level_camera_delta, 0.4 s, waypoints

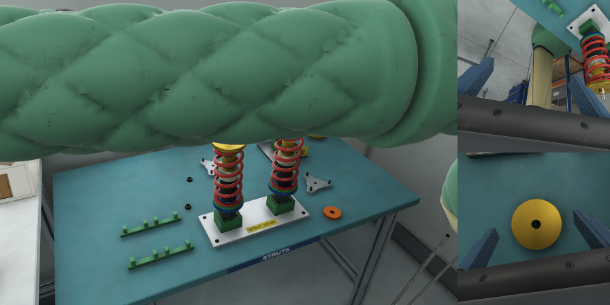R 400 684 1265, -42 86 -27, -55 0 84, 110. L -246 360 637, 38 86 -34, 67 0 75, 110. Camera 744, 1 55 83, 100 -2 0

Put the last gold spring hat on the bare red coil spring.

R491539495500500500500 L500500500
